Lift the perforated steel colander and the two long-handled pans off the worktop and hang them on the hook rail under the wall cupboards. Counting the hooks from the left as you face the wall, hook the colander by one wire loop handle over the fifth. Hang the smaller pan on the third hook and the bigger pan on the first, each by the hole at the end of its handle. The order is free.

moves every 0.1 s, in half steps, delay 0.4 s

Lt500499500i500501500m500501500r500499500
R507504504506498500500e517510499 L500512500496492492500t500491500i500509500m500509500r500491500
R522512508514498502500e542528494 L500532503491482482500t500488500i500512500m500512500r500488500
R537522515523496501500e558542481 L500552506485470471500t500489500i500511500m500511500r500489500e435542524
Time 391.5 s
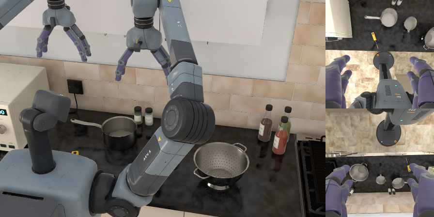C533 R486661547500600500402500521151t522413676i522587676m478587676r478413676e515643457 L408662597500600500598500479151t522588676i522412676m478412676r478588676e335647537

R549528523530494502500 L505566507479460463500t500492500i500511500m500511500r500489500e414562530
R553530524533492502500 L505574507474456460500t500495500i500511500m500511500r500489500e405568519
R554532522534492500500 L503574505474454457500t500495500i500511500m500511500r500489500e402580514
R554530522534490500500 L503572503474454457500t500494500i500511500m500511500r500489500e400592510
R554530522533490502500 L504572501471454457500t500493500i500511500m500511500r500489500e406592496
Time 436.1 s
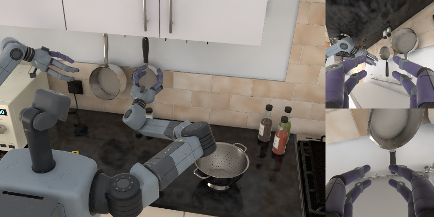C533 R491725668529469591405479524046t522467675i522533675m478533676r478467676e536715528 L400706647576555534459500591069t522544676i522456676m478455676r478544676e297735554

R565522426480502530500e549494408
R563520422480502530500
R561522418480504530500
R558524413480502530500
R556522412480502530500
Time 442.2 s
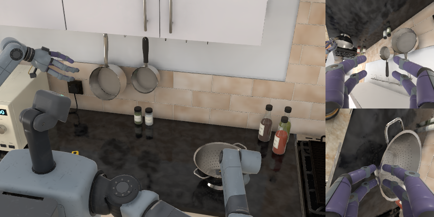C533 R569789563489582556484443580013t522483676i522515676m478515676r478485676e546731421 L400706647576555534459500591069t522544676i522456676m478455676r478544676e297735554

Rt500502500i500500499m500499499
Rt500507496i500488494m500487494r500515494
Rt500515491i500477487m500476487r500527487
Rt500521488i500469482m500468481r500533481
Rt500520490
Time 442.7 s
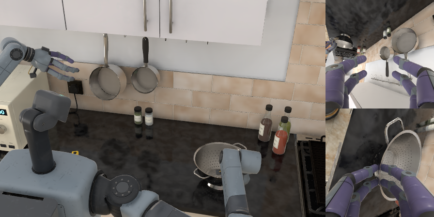C533 R569789563489582556484443580002t522488677i522510677m478509677r478487677e546731421 L400706647576555534459500591069t522544676i522456676m478455676r478544676e297735554

Rt500518491r500531483
hold
hold
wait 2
R498496499
hold
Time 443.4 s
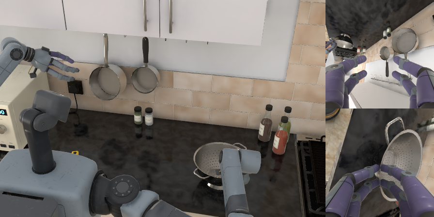C533 R569789563489582556484443581000t522491675i522508675m478508676r478490676e546730422 L400706647576555534459500591069t522544676i522456676m478455676r478544676e297735554

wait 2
R500468500e497508497
R499440502e497512497
R491430511504496498500
R479430522507490498500
R467432543511482496500
R457434560515476494500
R450436568516472493500
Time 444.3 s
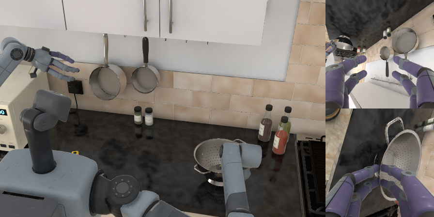C533 R568779564489582556483443580000t522491674i522508675m478508676r478490676e546732422 L400706647576555534459500591069t522544676i522456676m478455676r478544676e297735554

R449438570518472491500
R449436570519472493500
R449434570519472493500
R449436570518472491500
R450438568518472491500
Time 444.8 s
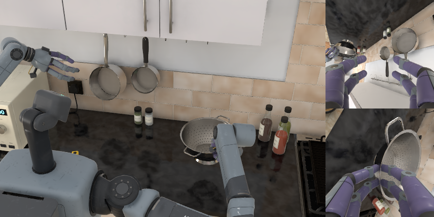C533 R556762580481577561462437568000t522491674i522508675m478509676r478490676e552728433 L400706647576555534459500591069t522544676i522456676m478455676r478544676e297735554

R452436569519474493500
R457440569521476494500
R469448568519480496500i500470483m500467481
R480454570519486496500
R493460570519492496500
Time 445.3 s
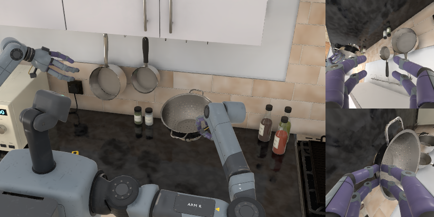C533 R542745599470570565441433545000t522491674i522508675m478509676r478490676e558720450 L400706647576555534459500591069t522544676i522456676m478455676r478544676e297735554

R503466571521496497500
R512470570521498497500e499480541
R516474568521500497500e498476540
R517474567521502497500
R515478560520502498500
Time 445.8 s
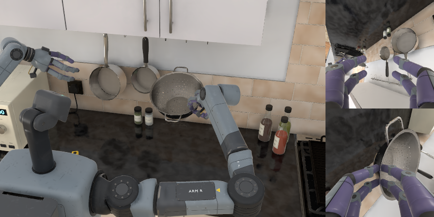C533 R537734617465562570433431527000t522491674i522508675m478509676r478490676e560715463 L400706647576555534459500591069t522544676i522456676m478455676r478544676e297735554

R510486537513502500500
R507494514507502501500
R504496501
hold
R500498497505500504500
